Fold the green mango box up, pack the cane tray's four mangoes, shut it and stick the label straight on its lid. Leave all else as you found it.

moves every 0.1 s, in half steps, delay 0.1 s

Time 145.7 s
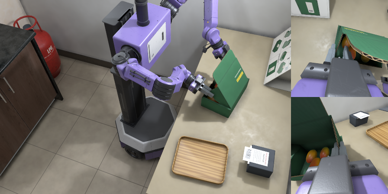C553 R562835501579528445442503418006e495772466 L591830550553577464447497415028e563738638

L502500500500500500500e547596557
L500496502e535592550
L487478511e515560548
L478462524e495532554
L488460541491508505500e473538590
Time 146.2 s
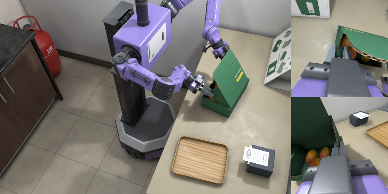C553 R562835501579528445442503418006e495772466 L590828551553577464447497415028e569754649

L509472553483516512500e457574626
L528484561476524518500
L534490562478526518500
L532482545491528511500
L522474522506532503504
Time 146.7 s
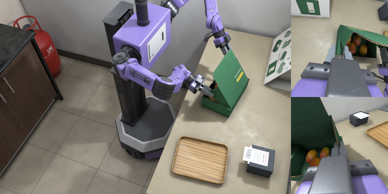C553 R563835501579528445442502418006e495772466 L594822564538576448436482426028e558772674

L514466501519534496500
L511460493527534493505
L511458493531534491500
L511458493531534489504
L509458493531534489500
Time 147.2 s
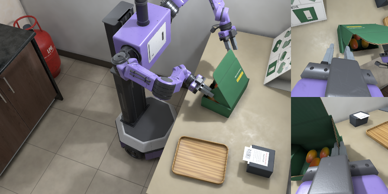C553 R562835501579528445442502418006e495772466 L597814564530584454419497442040e560765671

L509458493531534489504
L511458493531534491500
L511458493531534491505
L511458493531534491500
L511458493531534491504
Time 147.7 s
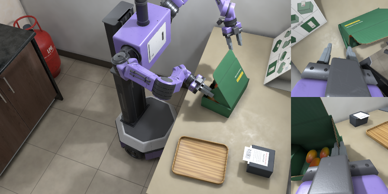C553 R562835501579528445442502418006e495772466 L598806562526590465408512463049e562754662

L511458491531534491500
L511458489529534491504
L506462480527534491500e507468448
L501466468525536492506e510470441
L491472447522540496500e513472429
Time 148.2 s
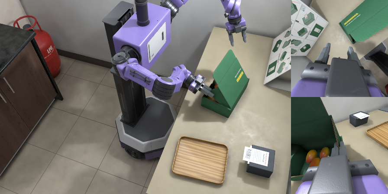C553 R562835501579528445442502418006e495772466 L600797559525595480403524494063e564746651

L485476428518542498507e514472417
L478482415516544500500e513476409
L475484409514544501507e511482407
L473484407514544501500e508486402
L473484407514544501508e506492400
